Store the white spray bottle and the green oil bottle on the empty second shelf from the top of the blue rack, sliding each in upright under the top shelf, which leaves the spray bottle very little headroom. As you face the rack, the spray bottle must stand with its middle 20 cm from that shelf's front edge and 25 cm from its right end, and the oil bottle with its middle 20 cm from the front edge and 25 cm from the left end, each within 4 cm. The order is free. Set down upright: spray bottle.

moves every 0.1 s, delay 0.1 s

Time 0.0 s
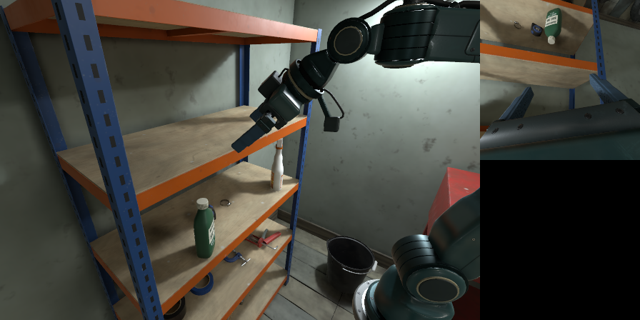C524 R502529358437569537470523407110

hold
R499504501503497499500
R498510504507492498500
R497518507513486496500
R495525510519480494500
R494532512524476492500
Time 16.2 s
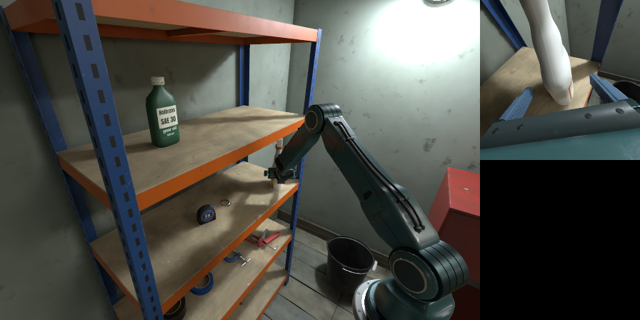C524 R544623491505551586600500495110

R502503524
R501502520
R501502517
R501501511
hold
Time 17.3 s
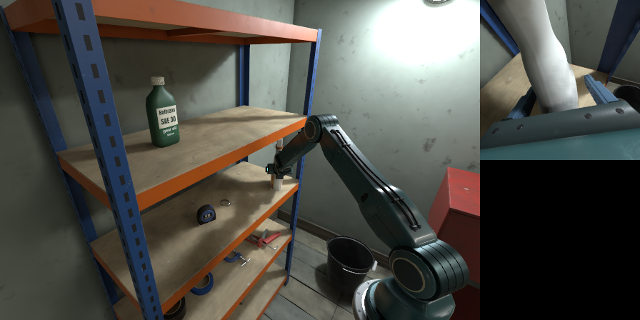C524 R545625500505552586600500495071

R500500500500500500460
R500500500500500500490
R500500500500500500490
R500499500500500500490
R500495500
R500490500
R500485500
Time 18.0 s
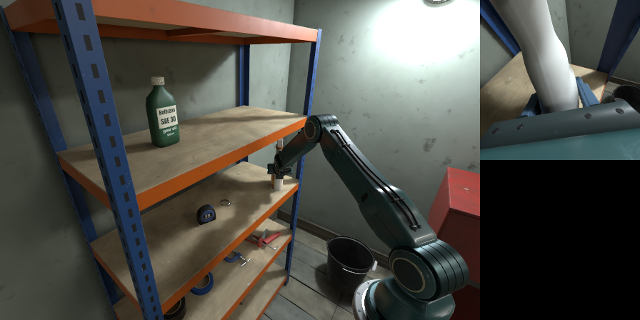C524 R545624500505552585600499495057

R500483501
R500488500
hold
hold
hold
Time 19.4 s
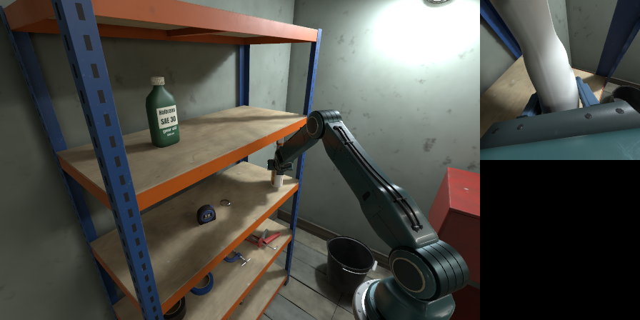C524 R545620500505552585600500495057

R515498486501503500500
R526498478500505500500
R533498472500506500500
R540498467500507500500
R541498465500507500500
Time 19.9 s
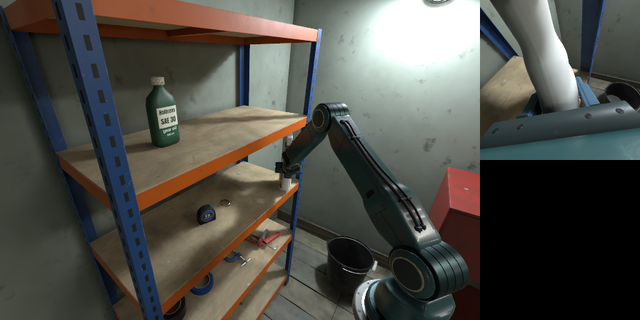C524 R558619490511551585599500487056

R537494467500506500500
R531489472500504500500
R523479478
R516469482500499500500
R511456485500497500500
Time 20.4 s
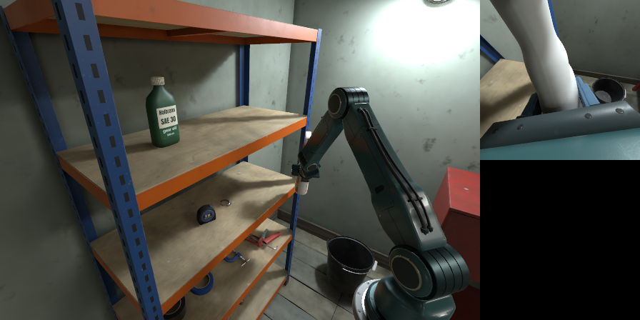C524 R572612477516552584598500482056

R508448487500496500500
R504443489501496499500
R501441491501495499500
R499441492500495500500
R499440493500496501500
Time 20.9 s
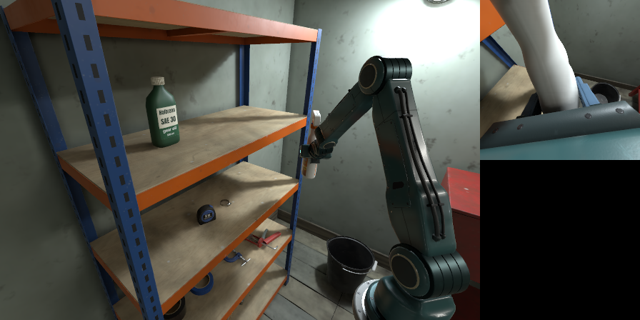C524 R574583471509552585600500490056

R497440494501497500500
R496440494501497500500
R495440495
R494441495501498500500
R491441497
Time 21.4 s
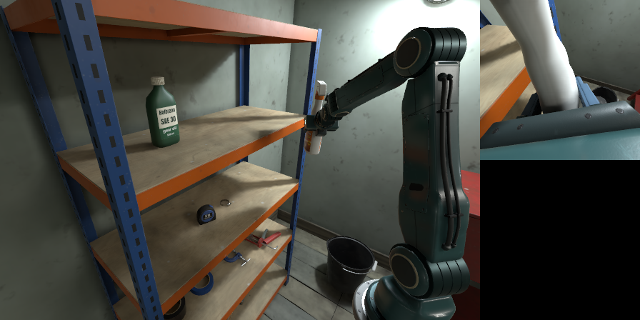C524 R571554468505552585600500494056

R489442498501499500500
R486448500501499500500
R484457502501498500500
R484469504
R486480505501498500500
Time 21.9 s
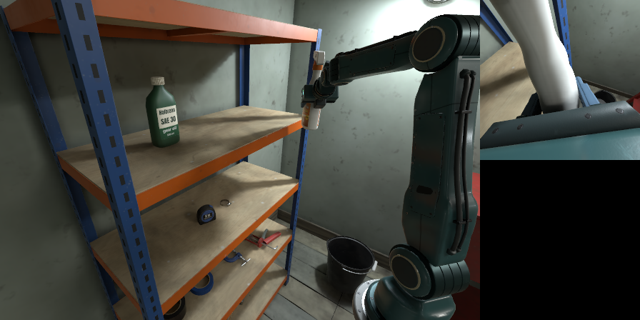C524 R564533469503552585600500496056

R492490503
R497495501
R499498500
hold
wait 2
R491498504
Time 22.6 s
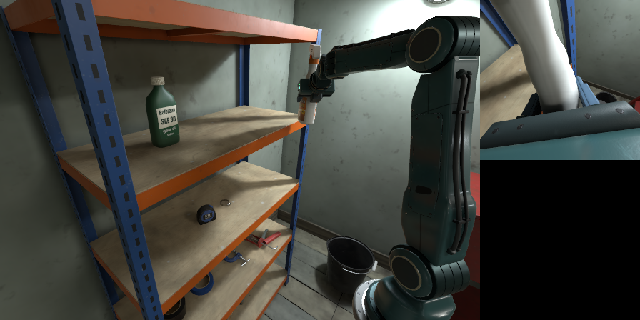C524 R563532469502551586600500497056

R481498509500498500500
R468499515500497500500
R461499519501496500500
R453498523501495500500
R451498524501495500500
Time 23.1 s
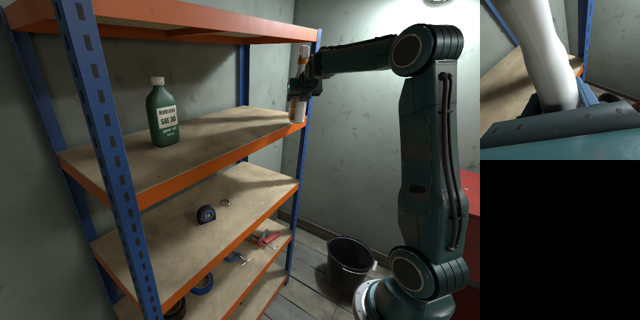C524 R550532476499551586600500502056

R450498524500495501500
R450498524501495501500
R450497525501495500500
R450497524501495500500
R451497524501494500500
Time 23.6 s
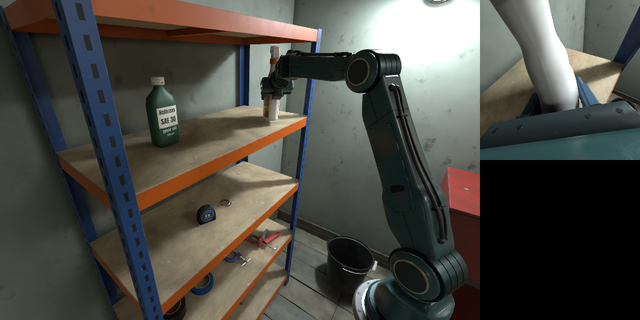C524 R522533489491552585599500511056

R455496522501495501500
R460496520501496500500
R466497516501497500500
R478501511
R487505506502498501500
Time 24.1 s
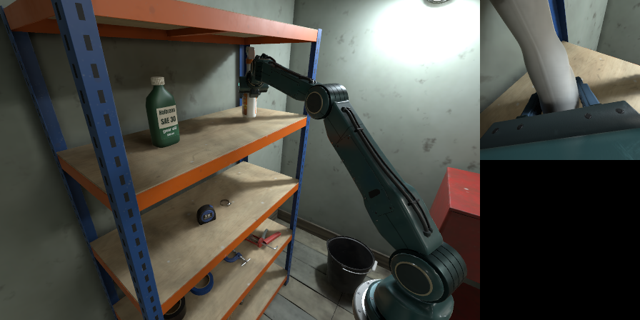C524 R504533498486552584599499517056

R495507502
R499508500
R500505499500500500500
hold
hold
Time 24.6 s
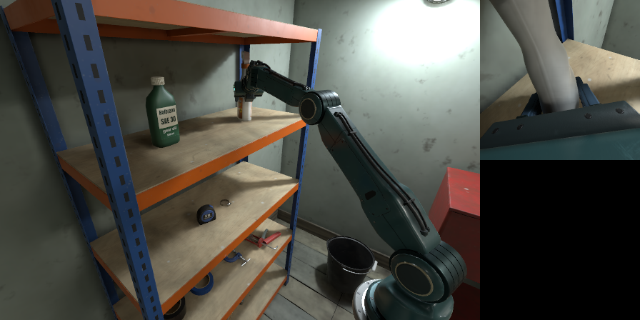C524 R503537499484551584598500518056

R500500500500500500540
R500500500500500500540
R500500500500500500540
R500502500500500500540
R500503500500500500522
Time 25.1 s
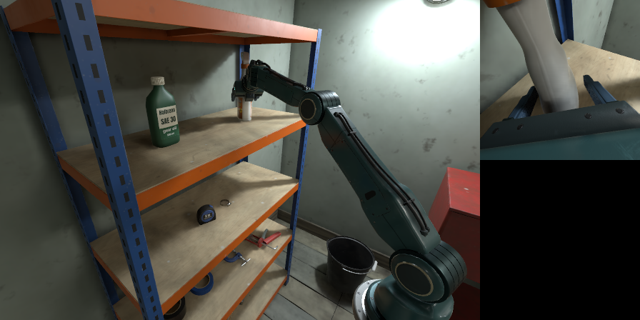C524 R503537499484551584598500518096

hold
hold
hold
R501500497
R502500488
R504499477
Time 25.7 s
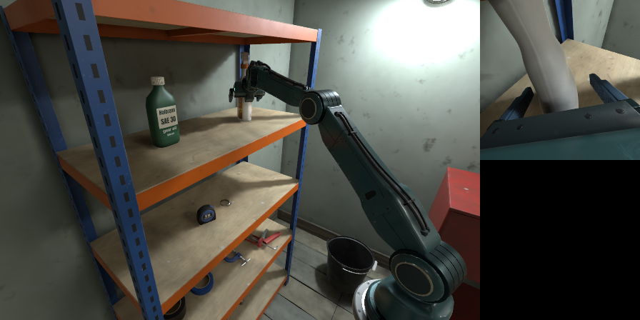C524 R503537498484551585598500518110

R506499466
R508498458
R508498451
R509499447
R510500445
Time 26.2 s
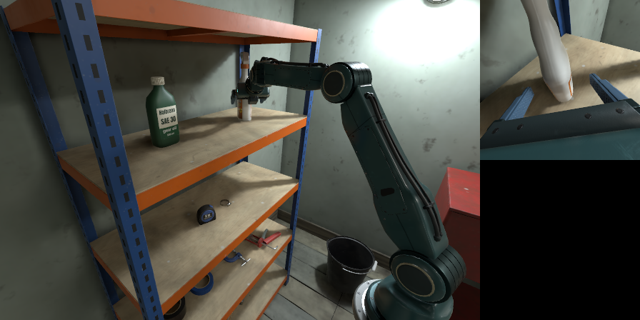C524 R506536479484551585598500518110

R511500444
R510500444
R510500446
R509500451
R507500458
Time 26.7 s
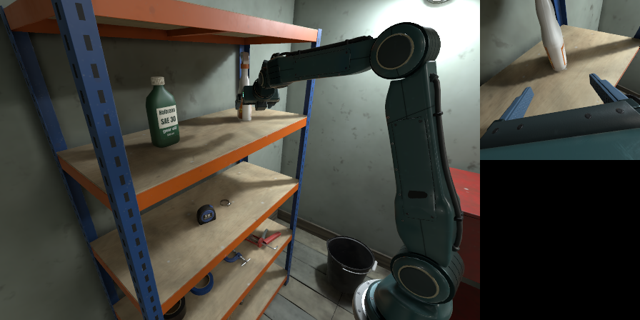C524 R511536452484551585598500518110

R505500469
R503500480
R502500491
hold
R500500500
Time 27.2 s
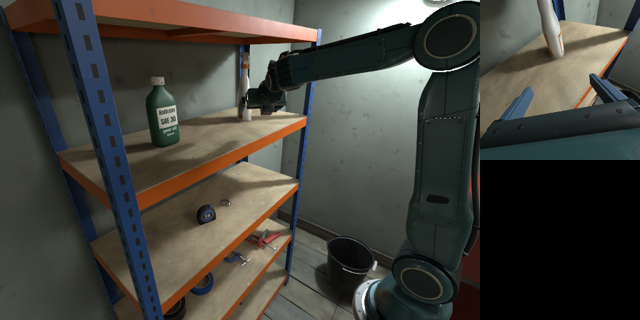C524 R514536440484551585598500518110

hold
hold
hold
hold
hold
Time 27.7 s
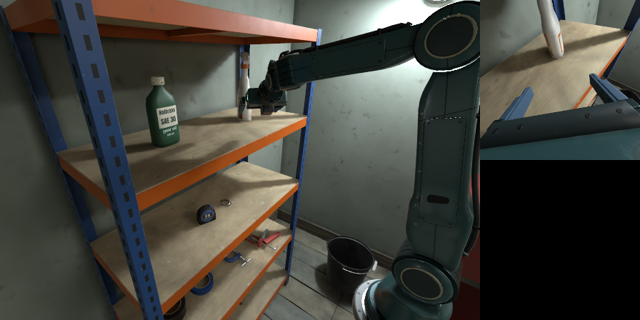C524 R514536440484551584598500518110

hold
hold
hold
hold
hold
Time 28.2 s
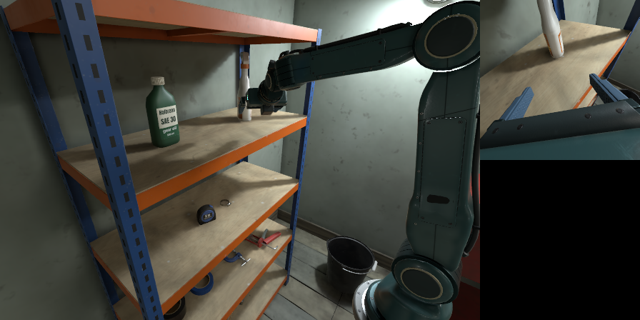C524 R514536440484551584598500518110

done
